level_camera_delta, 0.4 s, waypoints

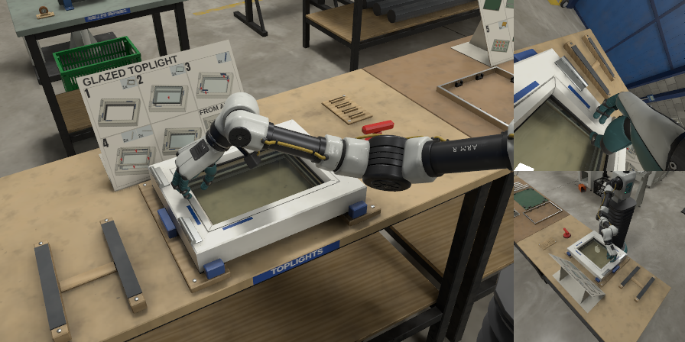R -180 717 865, -15 95 27, -89 -2 -45, 24, tips 14 28 124, 23 68 126, 6 64 125, -10 43 56, -22 41 51. Base. Camera 1697, -4 61 79, 100 6 0

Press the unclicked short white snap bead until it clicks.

R502515500498500505499t501500501i500499499m500501500r500498506l500498505 B500500500
